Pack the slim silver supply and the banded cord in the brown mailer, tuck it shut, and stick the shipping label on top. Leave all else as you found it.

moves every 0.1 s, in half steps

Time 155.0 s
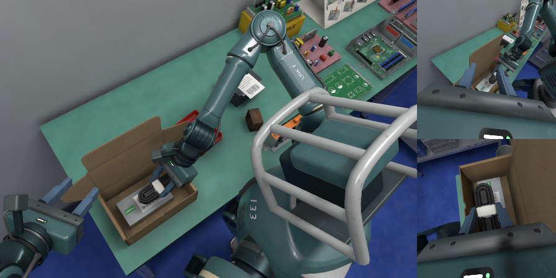C563 R482710315452580463440500580041e547636395 L451652298528550582595500467046e457689222

R445496482500520502500e460500463
R466496489500512502500
R483498496
R492498500
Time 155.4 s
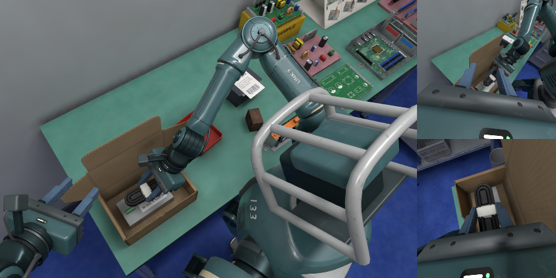C563 R476709313449579467446500584041e541637389 L451652298528550582595500467046e457689222

hold
R498500500
hold
hold
hold
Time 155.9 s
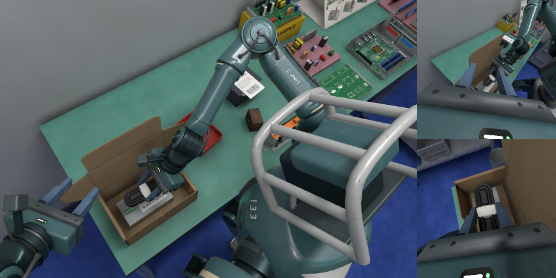C563 R475709313449579467446500584041e541637389 L451652298528550582595500467046e457689222

R502520500
R502542499
R500556498
R500560498e482540497
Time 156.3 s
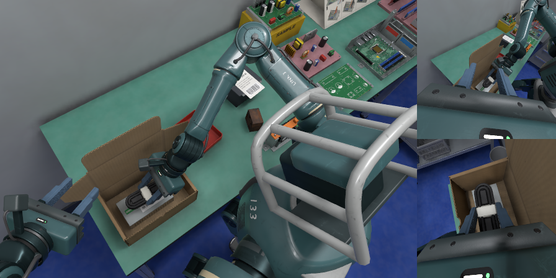C563 R475717313449579467446500584041e538642389 L451652298528550582595500467046e457689222

R502548499
R502532500
R501524502
R500520500
